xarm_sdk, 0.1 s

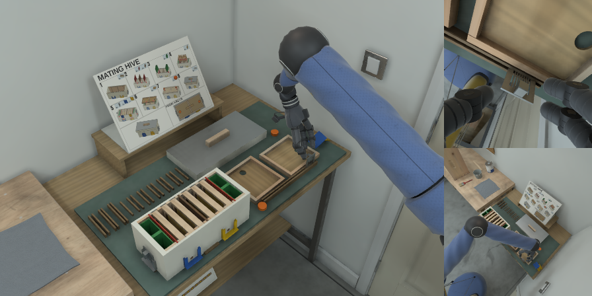R -40 -934 100, -15 44 -89, -77 -61 -17, 55, tips 0 -39 177, 15 38 178, -15 38 178. Base. Camera 818 -18 1189, -36 -65 -66, -87 49 -1
arm.set_servo_cartesian([-39.7, -934.1, 100.5, -169.3, 25.5, -47.1])
arm.set_gripper_position(306)
arm.move_thumb(0.0, -39.4, 177.1)
arm.move_index(15.2, 38.0, 177.6)
arm.move_middle(-15.2, 37.8, 177.9)
base.move(0.0, 0.0, 0.0)

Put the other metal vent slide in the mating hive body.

arm.set_servo_cartesian([-39.4, -934.0, 99.7, -169.3, 25.4, -47.1])
arm.set_gripper_position(247)
arm.move_thumb(0.0, -30.4, 176.1)
arm.move_index(15.2, 30.5, 177.6)
arm.move_middle(-15.2, 29.8, 177.8)
base.move(0.1, 0.0, 0.0)
